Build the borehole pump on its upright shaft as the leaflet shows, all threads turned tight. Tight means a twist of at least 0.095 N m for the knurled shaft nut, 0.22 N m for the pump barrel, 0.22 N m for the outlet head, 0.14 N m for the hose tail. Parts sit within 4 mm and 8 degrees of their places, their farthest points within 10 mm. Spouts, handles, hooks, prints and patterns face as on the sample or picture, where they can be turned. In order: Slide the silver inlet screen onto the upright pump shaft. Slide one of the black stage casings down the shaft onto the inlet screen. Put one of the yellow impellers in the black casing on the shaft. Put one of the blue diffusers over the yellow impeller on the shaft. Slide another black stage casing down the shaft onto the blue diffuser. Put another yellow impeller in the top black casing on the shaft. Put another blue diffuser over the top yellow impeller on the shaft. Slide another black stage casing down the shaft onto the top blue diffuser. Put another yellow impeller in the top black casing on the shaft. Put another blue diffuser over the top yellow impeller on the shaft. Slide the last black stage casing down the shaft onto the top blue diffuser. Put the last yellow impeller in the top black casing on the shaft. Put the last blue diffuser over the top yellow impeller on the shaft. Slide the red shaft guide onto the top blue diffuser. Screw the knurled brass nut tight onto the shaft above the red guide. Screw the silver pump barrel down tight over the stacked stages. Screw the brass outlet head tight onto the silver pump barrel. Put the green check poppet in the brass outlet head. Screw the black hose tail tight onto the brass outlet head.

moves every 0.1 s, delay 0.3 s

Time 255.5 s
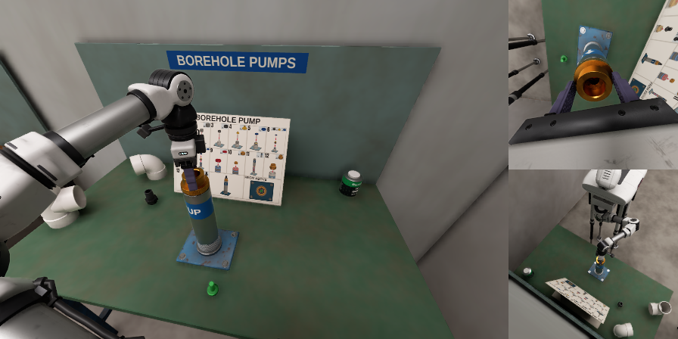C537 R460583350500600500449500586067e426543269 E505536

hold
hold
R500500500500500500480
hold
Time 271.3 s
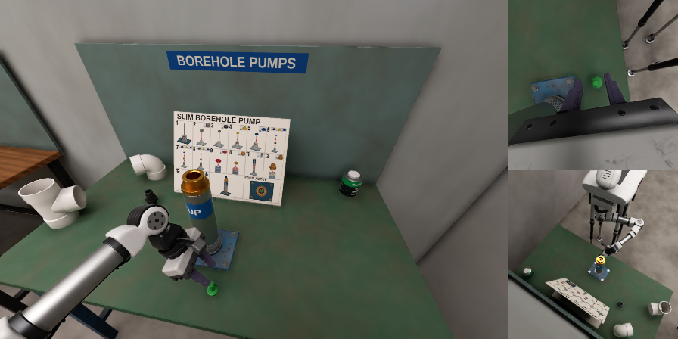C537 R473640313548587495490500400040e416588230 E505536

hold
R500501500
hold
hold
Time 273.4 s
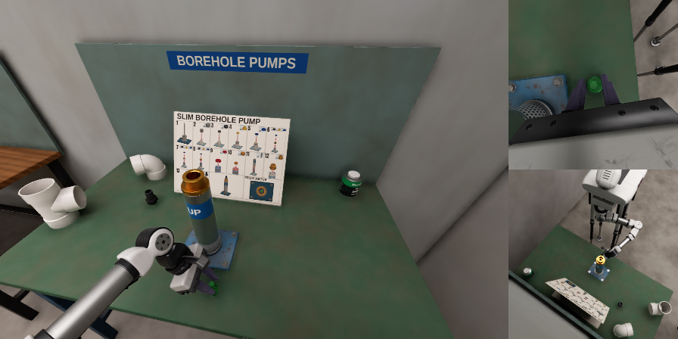C537 R473652313550587496493500400015e417595230 E505536

hold
R500494500
R500486500
R500474500
R500464500
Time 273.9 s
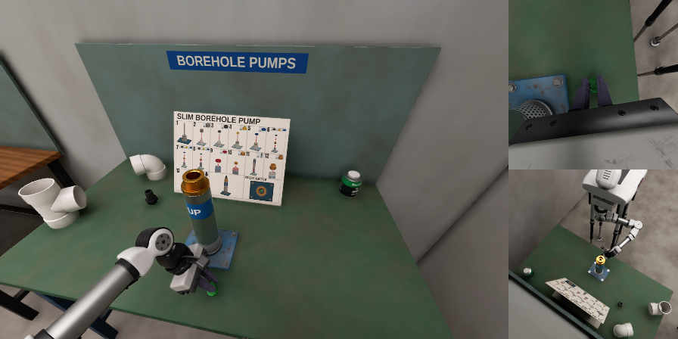C537 R473651313550587496493500400014e417594230 E505536

R500456502500498500500
R500451505500496499500
R498450510500493499500
R497451514500490500500
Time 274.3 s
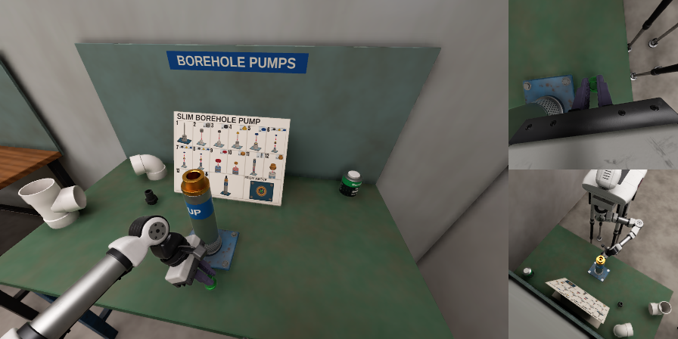C537 R473634314550587498495500400014e416587230 E505536

R496452516500488500500e500472504
R496452517500487499500e501471503
R496451518501487499500e502472504
R496451518501487500500e503472505
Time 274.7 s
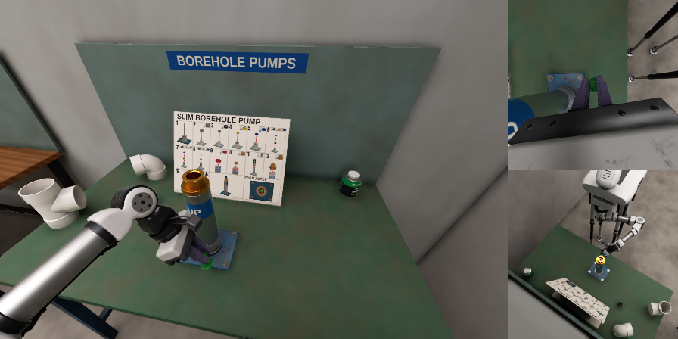C537 R472615319549587504508500400014e416576231 E505536

R496452517500487500500e504472506
R496452517500488499500e506470508
R496452517500488499500
R496453516500487500500
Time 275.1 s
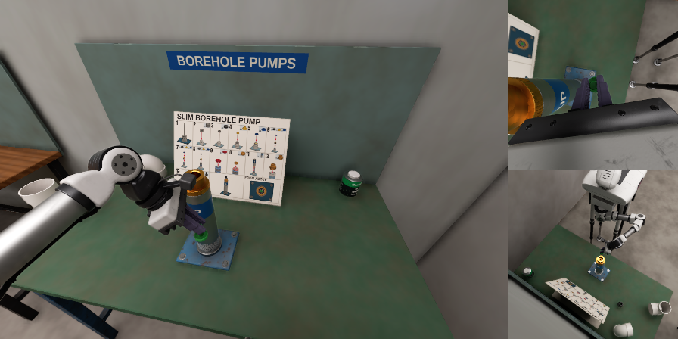C537 R470594326548587514527500404014e417563234 E505536

R496455515500488500500
R496458516501489500500
R495468519501490500500e505485513
R494481522500491500500e500498519
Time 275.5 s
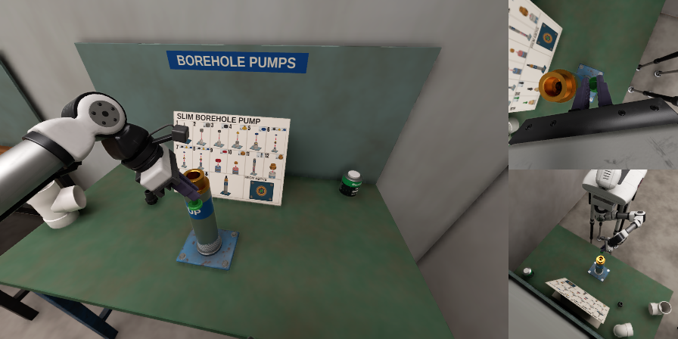C537 R467571334544587523546500411014e421550237 E505536

R493496528500493500500e499501523
R491506532500495500500
R493507525500497500500
R496504515501498500500
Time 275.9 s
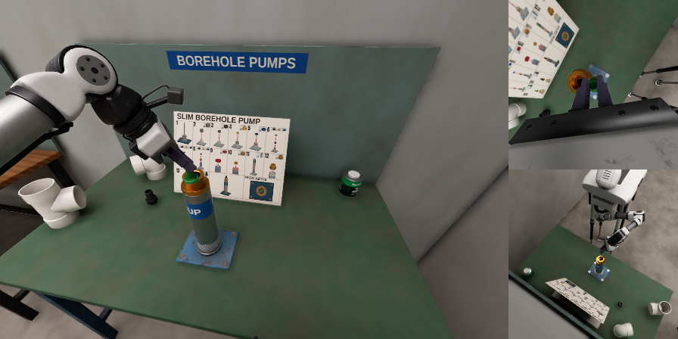C537 R465565343542587528556500417014e422547245 E505536

R498502507
R499501503
hold
hold
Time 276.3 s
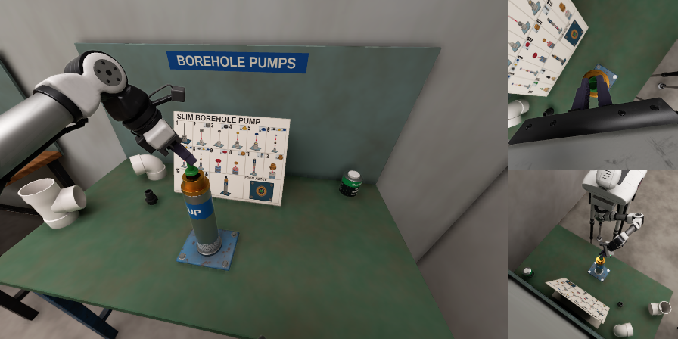C537 R462567351541586530559500419014e422547250 E505536

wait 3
R500504501
R501509501
R501512501
R500513500
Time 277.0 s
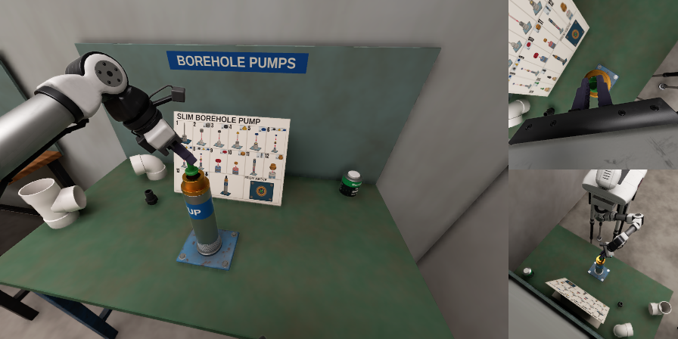C537 R462568351541586530559500419014e421547251 E505536

R499513500
R500513500
R500511500
R500509500
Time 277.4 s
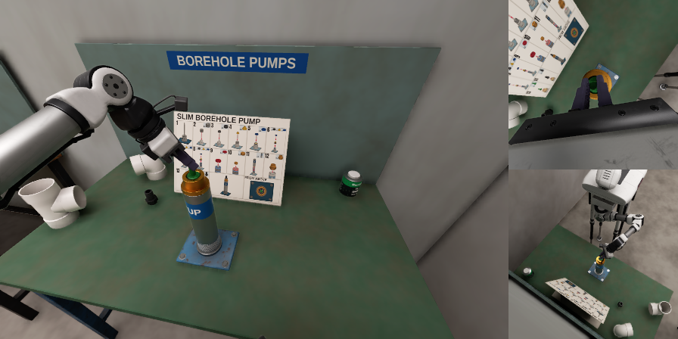C537 R462574351541586530559500419014e420550250 E505536

hold
hold
R500501500499499500518
hold
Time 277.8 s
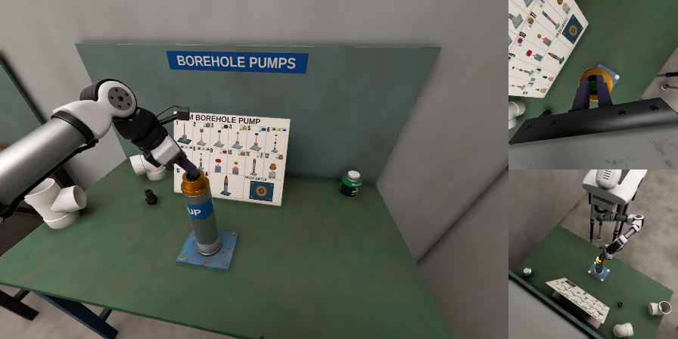C537 R463577351541586530559500419014e420552250 E505536

R500501500500500500500
hold
hold
hold
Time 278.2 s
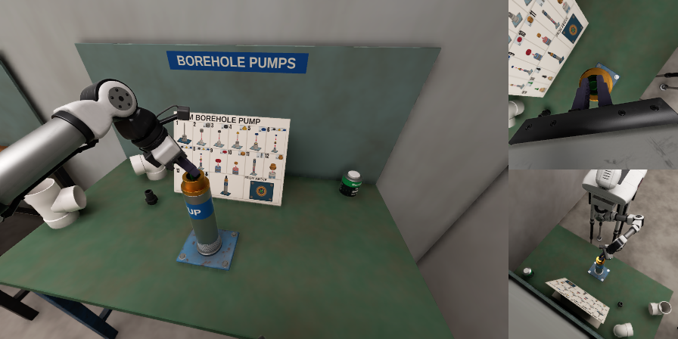C537 R463577351541586530559500419027e420552250 E505536

hold
R497498498500499500500
R493495496500497500500
R486490491500493500500
R480487489500490500518
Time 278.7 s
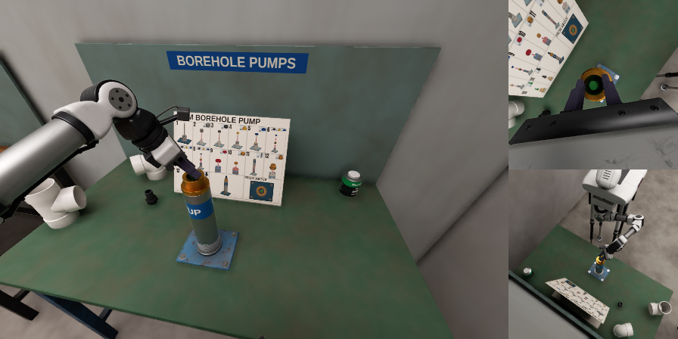C537 R462576351540586530560500420032e420552249 E505536

R475490491500487500500
R471497498500485500500e504492482
R469510511500484500500
R469522522500483500500
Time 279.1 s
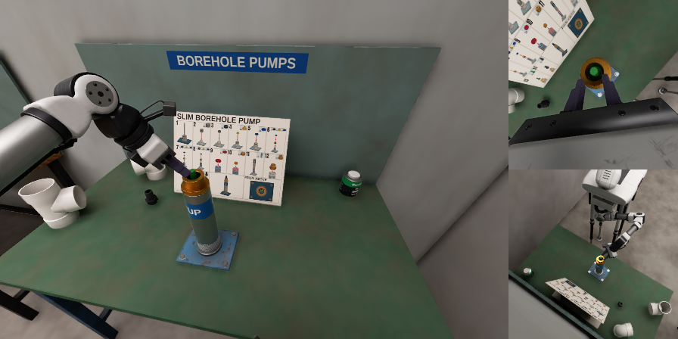C537 R453572347535586536572500431032e421549242 E505536

R469529528500483500500
R468530529500482500500
R467529529500482501500
R467529529500482501500
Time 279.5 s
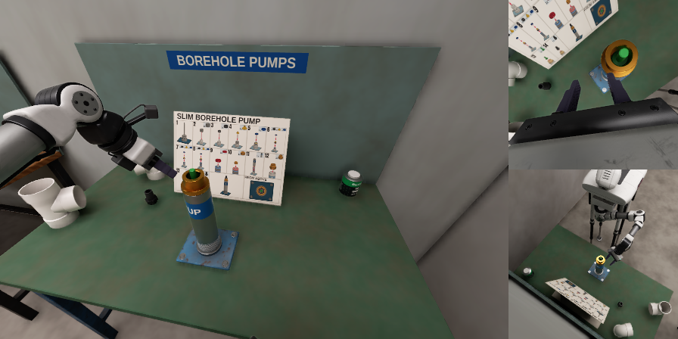C537 R441580354526586543586500448050e421548241 E505536

R467530530501482500500
R467530530501481500500
R467530529500481501500
R468529528500482501500
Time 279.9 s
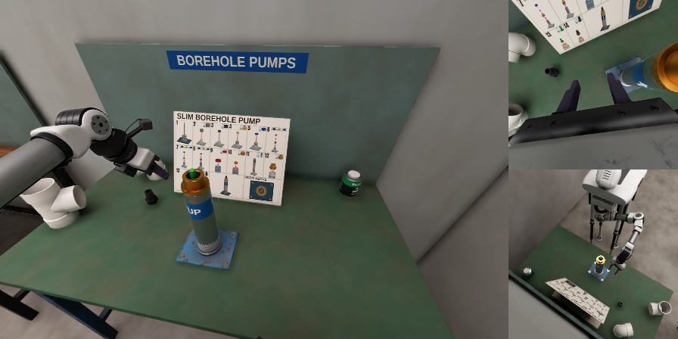C537 R424594368512587549597499476050e420550249 E505536

R468529529501482500500
R467530529501482500500
R467530528500482500500
R468530528500481501500
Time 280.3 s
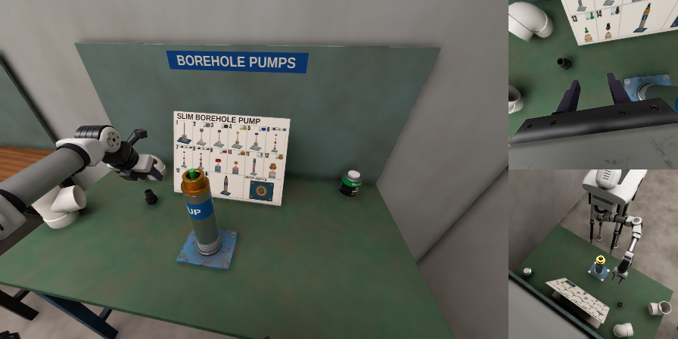C537 R410607380499587550600499504050e420553260 E505536

R468530529500481501500
R469532529501483500500
R472535528501484500500
R476537527500486501500
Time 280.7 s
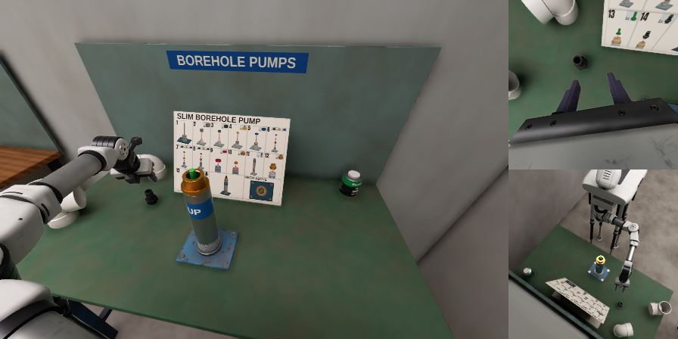C537 R397618391487587548596500527050e423559274 E505536

R481535524500489501500
R486531519500491500500
R491522513500494500500
R496514508500497501500
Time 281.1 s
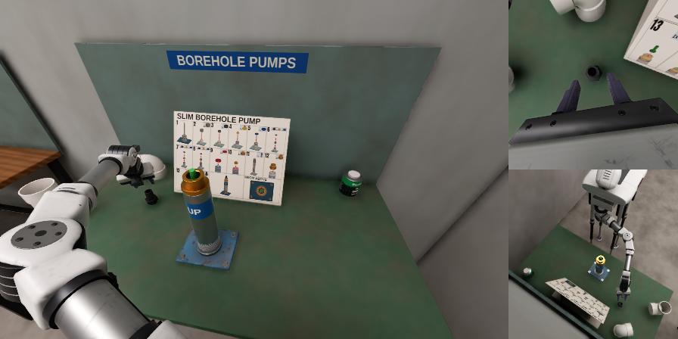C537 R386634401477587544589500546050e428570290 E505536

R498507504501498501500
hold
R500501501500500500500
hold
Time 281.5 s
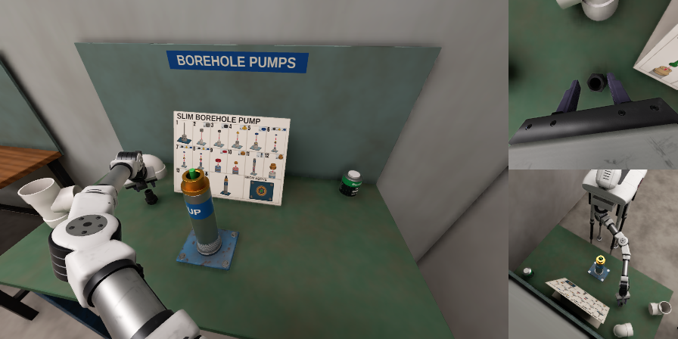C537 R383640405474587543586500552050e431575297 E505536

hold
hold
hold
R500506501
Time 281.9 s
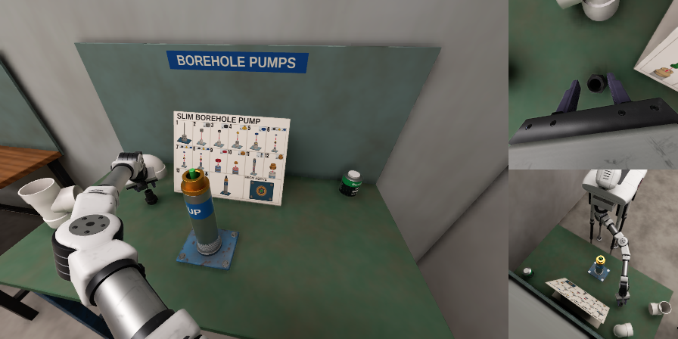C537 R383641405474587543586500552050e432576297 E505536

R501512501
R501518500
R500520500
R500520500
R500516500
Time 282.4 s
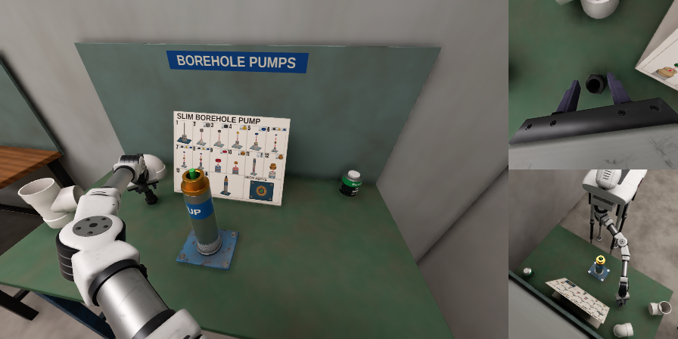C537 R384645406474587543586500552050e432578298 E505536

R500508500
hold
R500500500
R499500500500500500469
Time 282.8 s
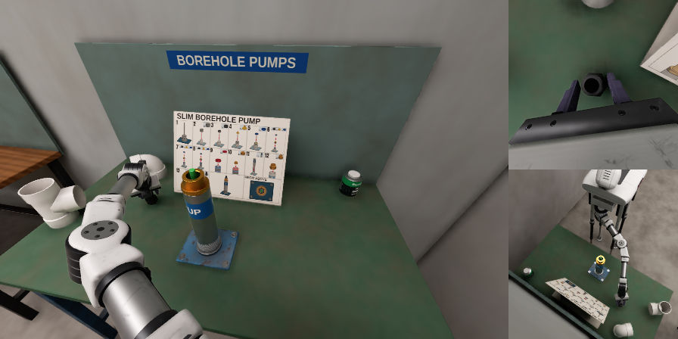C537 R384652406474587543586500552050e432582299 E505536

hold
R500500500
hold
hold
hold
